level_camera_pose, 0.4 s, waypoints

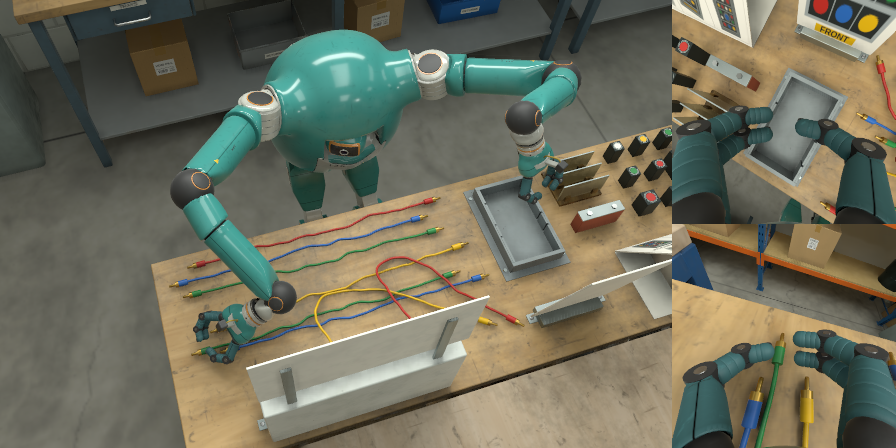R -300 1449 508, -78 56 -27, -47 -25 85, 19, tips 0 -19 129, 12 17 131, -12 17 131. L 492 1297 828, 40 89 -24, -72 15 -68, 22, tips 0 20 130, 12 -19 131, -12 -19 131. Base. Camera 2390, 0 87 50, 100 0 0
R425862377422556473453475585019t500500500i500500500m500500500 L623824457540589476428515432022t500500500i500500500m500500500 B500500500

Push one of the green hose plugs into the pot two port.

R425870376422556473453475585022t500498500i500502500m500502500 L623824457540589476428514432022i500499500m500499500 B499500500
